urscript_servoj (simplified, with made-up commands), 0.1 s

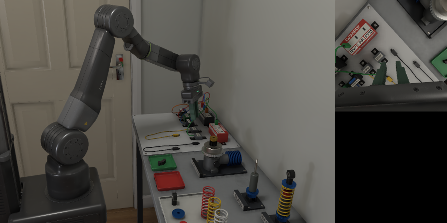R joints -26 36 78 -11 63 -104, 591 152 954, 13 -12 -98, -71 -70 0, 21. Torso joints 401. Base. Camera 67 -1015 1503, 30 87 -39, 95 -32 2
servoj([-0.4609, 0.6370, 1.3556, -0.1863, 1.0953, -1.8075])
rq_move(207)
set_torso([0.401])
set_base([0.000, 0.000, 0.0000])

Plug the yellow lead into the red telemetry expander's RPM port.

servoj([-0.5719, 0.5442, 1.5892, -0.4267, 0.9097, -1.7045])
set_base([0.000, 0.000, -0.0001])
